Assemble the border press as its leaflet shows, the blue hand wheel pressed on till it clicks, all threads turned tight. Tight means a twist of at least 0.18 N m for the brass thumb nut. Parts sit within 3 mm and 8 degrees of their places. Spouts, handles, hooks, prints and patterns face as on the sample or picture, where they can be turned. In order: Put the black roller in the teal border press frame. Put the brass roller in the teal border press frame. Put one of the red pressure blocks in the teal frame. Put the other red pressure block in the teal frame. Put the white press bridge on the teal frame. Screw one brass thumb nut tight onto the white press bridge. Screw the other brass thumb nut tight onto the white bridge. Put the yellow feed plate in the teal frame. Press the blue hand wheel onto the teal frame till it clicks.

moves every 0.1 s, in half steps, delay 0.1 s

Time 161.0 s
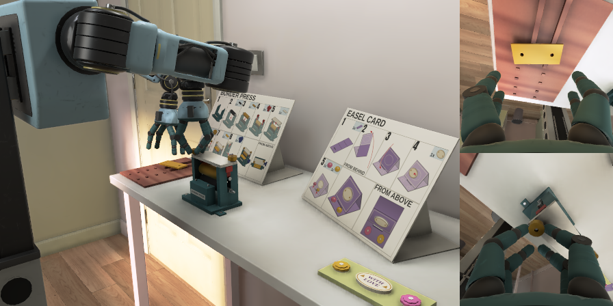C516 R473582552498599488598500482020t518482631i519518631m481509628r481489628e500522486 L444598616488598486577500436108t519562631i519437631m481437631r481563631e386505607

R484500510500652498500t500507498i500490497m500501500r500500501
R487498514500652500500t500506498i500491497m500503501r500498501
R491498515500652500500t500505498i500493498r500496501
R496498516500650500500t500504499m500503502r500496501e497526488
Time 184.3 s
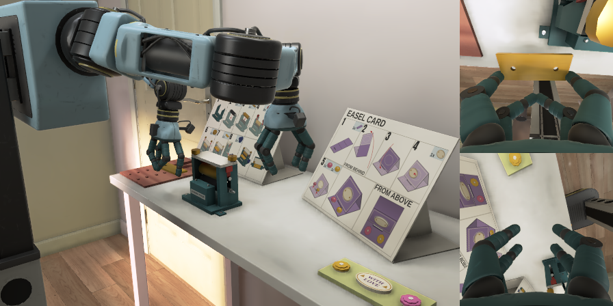C516 R528572480501600500404501473048t518468631i519532631m481532631r481468631e506514407 L453594547484598489564502423090t519550630i519444631m481495624r481505624e410506599

L560490417500508498500e574516442
L545502439e554516453
L531512461498504499500e537514466
L518522481e521518478
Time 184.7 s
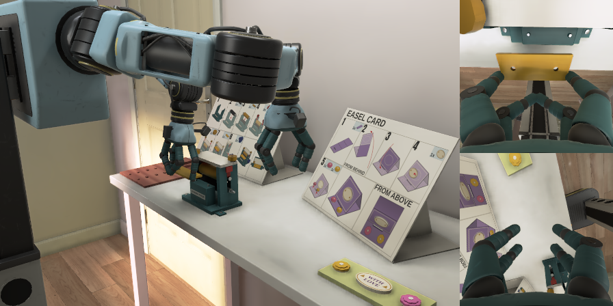C516 R528573480501600500404501473048t518468631i519532631m481532631r481468631e506514407 L463592532484598490560502420090t519550630i519444631m481495624r481505624e424508589

L509524494
L502518500
hold
hold
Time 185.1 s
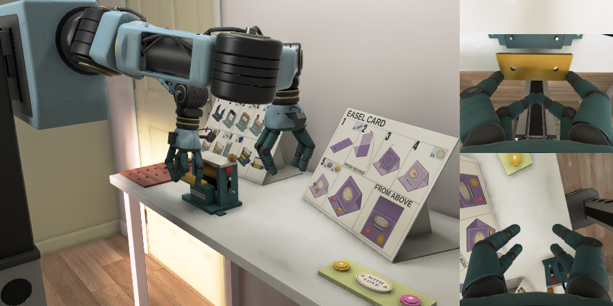C516 R528573480501600500404501473048t518468631i519532631m481532631r481468631e506514407 L466596530484598490559501420090t519550630i519444631m481495624r481505624e427511586

hold
hold
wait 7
L499500502
L501500506
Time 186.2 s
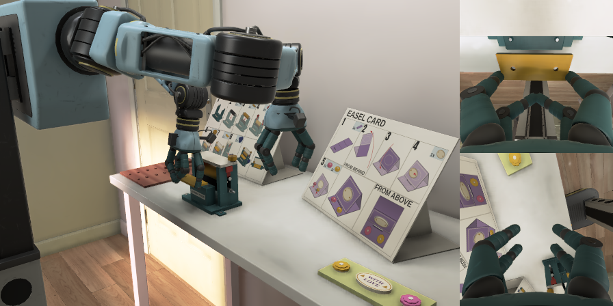C516 R528573480501600500404501473048t518468631i519532631m481532631r481468631e506514407 L466597530484598489559501420090t519550630i519444631m481495624r481505624e427511586

L504500509501500498500i501563485
L506500509
L508500508i501563485
L508500508i501563485
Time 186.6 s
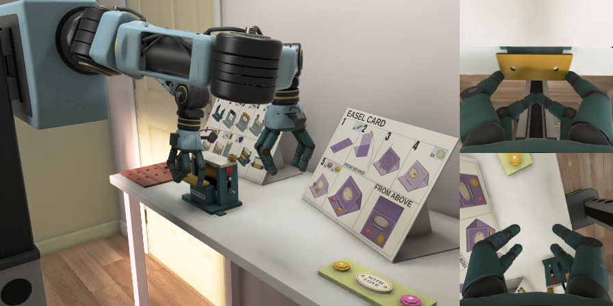C516 R528573480501600500404501473048t518468631i519532631m481532631r481468631e506514407 L468597531485598490559501420090t519550630i519444631m481495624r481505624e427511586

L508498508502500500500i501563485
L508498508i501563485
L508500508501500498500i501563485
L508500508501500498500i501563485
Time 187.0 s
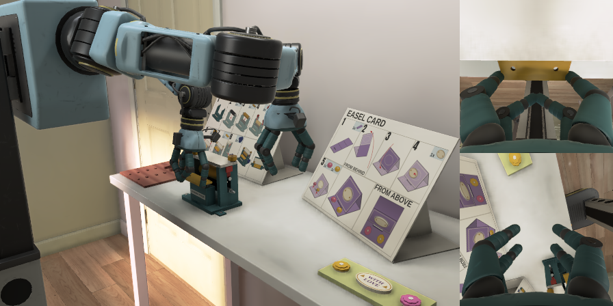C516 R528573480501600500404501473048t518468631i519532631m481532631r481468631e506514407 L470597533485598491559501420090t519550630i519444631m481495624r481505624e427511586

L506500509i501563485
L506500509501500498500i501562485
L508500508i501562485
L508500508i501563485
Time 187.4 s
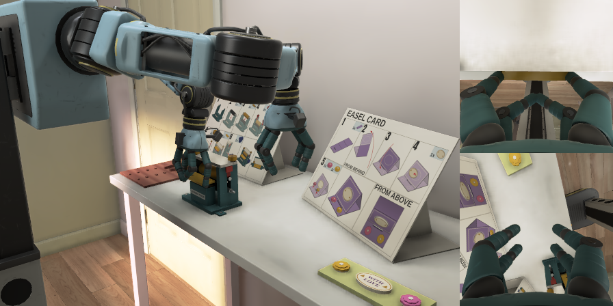C516 R528573480501600500404501473048t518468631i519532631m481532631r481468631e506514407 L471597534486599491559501420090t519550630i519444631m481495624r481505624e427511586

L508502506i501563485
L506504507i501563485
L503508505501500498500i501563485
L501510504i502563485
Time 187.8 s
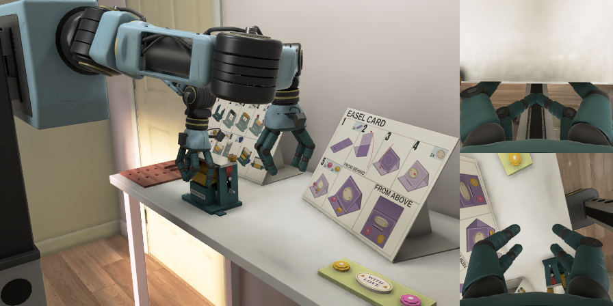C516 R528573480501600500404501473048t518468631i519532631m481532631r481468631e506514407 L473598535487599491559501420090t519550630i519444631m481495624r481505624e427511585

L498512500i502563485
L496512501i502563485
L496510501i502563485
L496506501500500500500i502563485
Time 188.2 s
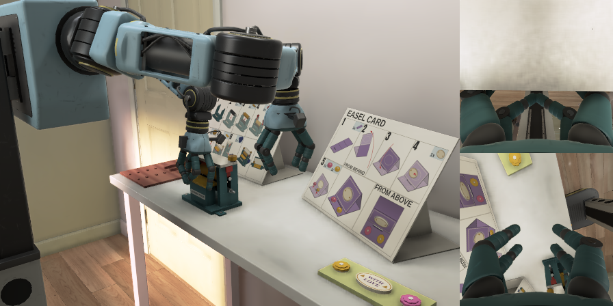C516 R528573480501600500404501473048t518468631i519532631m481532631r481468631e506514407 L473600535487599492559501420090t519550630i519444631m481495624r481505624e427512585

Li502563485
Li502563485
L498498500i502563485
Li502563485
Lt499469497i501549493m500516490r500484490
Lt500490500i501517501m500506497r500494497
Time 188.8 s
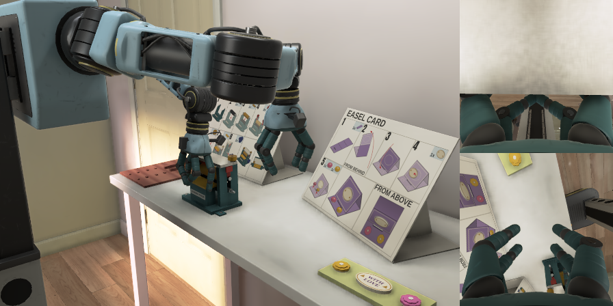C516 R528573480501600500404501473048t518468631i519532631m481532631r481468631e506514407 L473600535487599492559501420090t519550630i519444631m481495624r481505624e428513585

Lt500501500i500499500m500499500r500501500
Lt501503500i500497500m500497500r500503500
Lt500505500i500496500m500496500r500504500
Lt500515500i500491501m500468506r500531506
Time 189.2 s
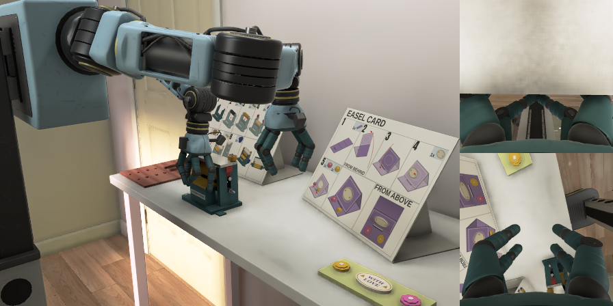C516 R528573480501600500404501473048t518468631i519532631m481532631r481468631e506514407 L473600535487599492559501420096t519553630i519440630m481492624r481508625e428513585

Li500493501m500456508r500545508
Lt499508500m500458505r500542505
Lt499498500i500500501m500471500r500529500
Lt500494501m500484499r500516499
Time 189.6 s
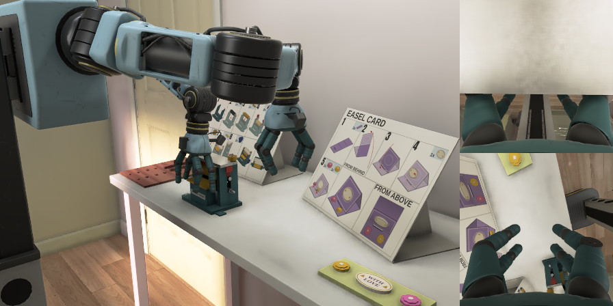C516 R528573480501600500404501473048t518468631i519532631m481532631r481468631e506514407 L473600535487599492559501420112t519567630i519433631m481452632r481549633e428513585

Li500504500r500508499
Li500506499
Lt500499500i500505499
Li500503500m500499500r500501500
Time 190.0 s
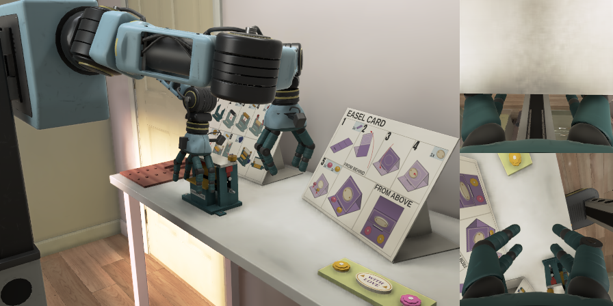C516 R528573480501600500404501473048t518468631i519532631m481532631r481468631e506514407 L473600535487599492559501420107t519561631i519438631m481440632r481560631e428513585

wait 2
L493482498
L486464493
L464444486
L441438486
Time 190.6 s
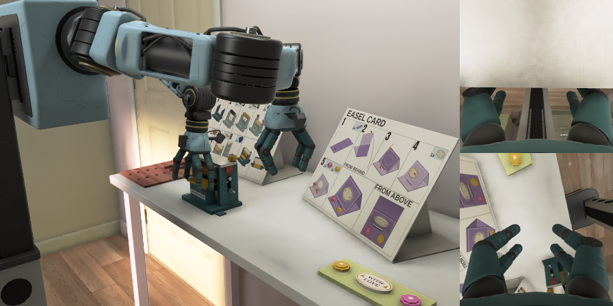C516 R528573480501600500404501473048t518468631i519532631m481532631r481468631e506514407 L473598535487599492559501420105t519561631i519439631m481439631r481561631e427511586

L418444517501500498500
L404456553503500497500
L397466582503500495500e396456571
L394470595503500497500
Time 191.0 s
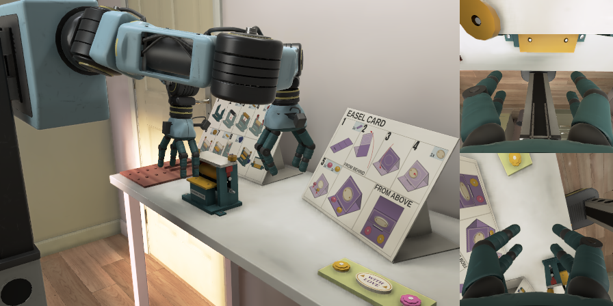C516 R528573480501600500404501473048t518468631i519532631m481532631r481468631e506514407 L460588538490599493559501420105t519561631i519440631m481439631r481561631e415503596

L400472602503500497500
L407470606505500497500
L419470613505500495500
L431470620505500495500
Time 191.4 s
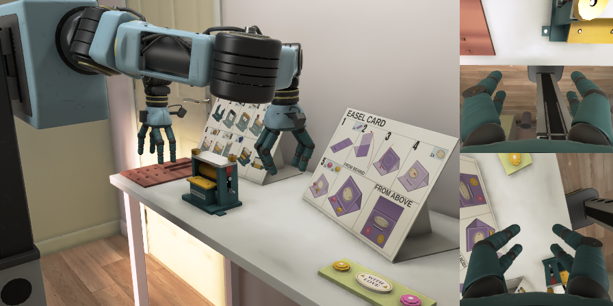C516 R528573480501600500404501473048t518468631i519532631m481532631r481468631e506514407 L444583556493600495560500420105t519561631i519440631m481439631r481561631e391498605

L448470629505500497500
L463470633505500497500
L479470637505500497500
L487472637505500497500
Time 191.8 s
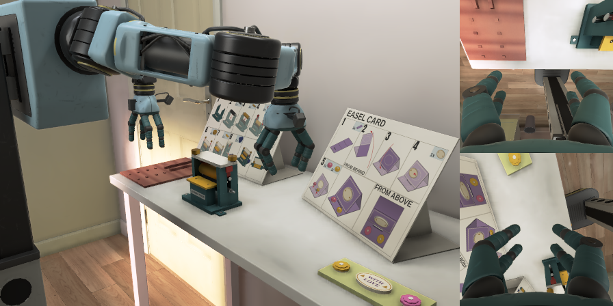C516 R528572480501600500404501473048t518468631i519532631m481532631r481468631e506514407 L436579574496600497560500420105t519561631i519440631m481439631r481561631e373498607

L493474630505500497500e446496491
L496476616505500497500
L498480591505500497500
L498486566503500497500
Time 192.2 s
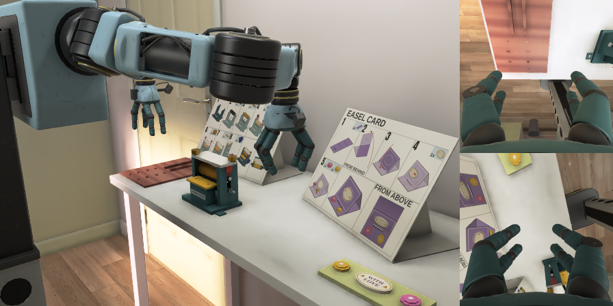C516 R528573480501600500404501473048t518468631i519532631m481532631r481468631e506514407 L435574595499600499560500420105t519561631i519440631m481439631r481561631e363499605

L497492538
hold
hold
hold
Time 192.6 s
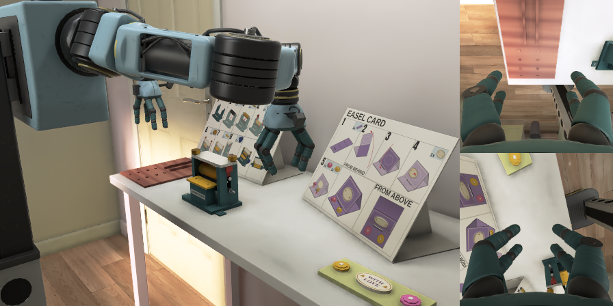C516 R528572481501600500404501473048t518468631i519532631m481532631r481468631e506514407 L435573604500600500560500420105t519561631i519440631m481439631r481561631e361499605

hold
hold
hold
L500500498
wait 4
B504494500
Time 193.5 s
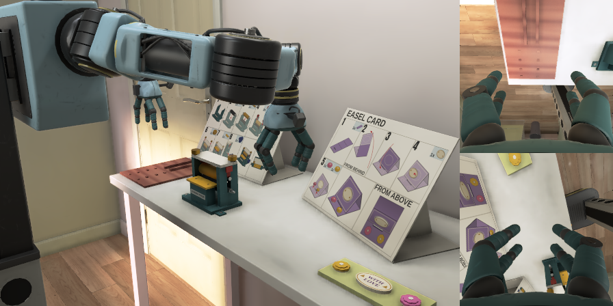C516 R528573481501600500404501473048t518468631i519532631m481532631r481468631e506514407 L435573604500600500560500420105t519561631i519440631m481439631r481561631e361499605

B510483500
B517471500
B523461500
B528453500
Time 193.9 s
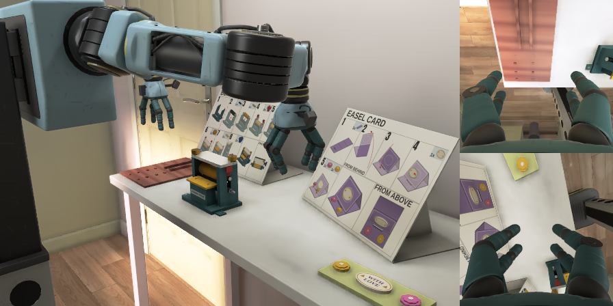C516 R538572476501600500404501473048t518468631i519532631m481532631r481468631e517514402 L446573600500600500560500420105t519561631i519440631m481439631r481561631e373498600

B531447500
B532444500
B532445500
B530449500
